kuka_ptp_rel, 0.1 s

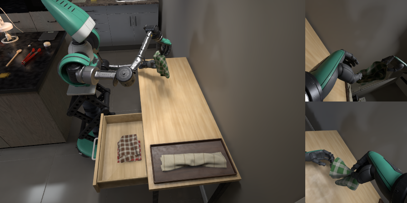R joints 91 22 -59 82 65 -87 27, 569 -17 1211, 0 0 -100, 89 45 0, 0, tips 15 33 124, 23 47 124, 2 47 126, -13 47 121, -27 49 109. L joints 11 9 -6 90 127 -39 0, 547 86 1070, 11 -87 48, -99 -12 1, 30, tips 15 -24 124, 21 -70 125, 4 -70 126, -12 -70 122, -27 -72 109. Torso joints 317. Base. Camera 354 -1139 1863, 9 71 -70, 99 -12 0

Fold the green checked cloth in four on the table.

L: PTP_REL {A1 0.08, A2 -0.19, A3 -0.30, A4 0.21, A5 -0.27, A6 0.41, A7 0.10}
L: GRIP(29.8)
